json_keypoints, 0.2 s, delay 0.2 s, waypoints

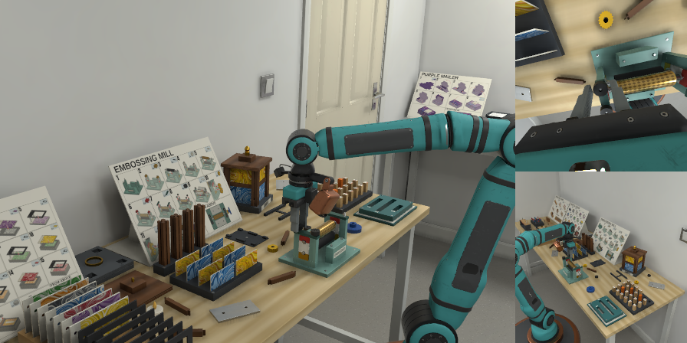R 426 119 123, 0 0 -100, -20 -98 0, 33. Base. Camera -57 1508 756, 38 -87 -31, -91 -41 2
{"arm": {"points": [425.9, 119.3, 243.2, 431.1, 145.2, 123.2, 420.8, 93.3, 123.2]}, "base": [0.0, 0.0, 0.000]}

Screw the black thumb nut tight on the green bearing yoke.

{"arm": {"points": [426.0, 119.3, 243.3, 424.9, 145.7, 123.2, 426.9, 92.8, 123.3]}, "base": [-0.1, -0.3, 0.000]}
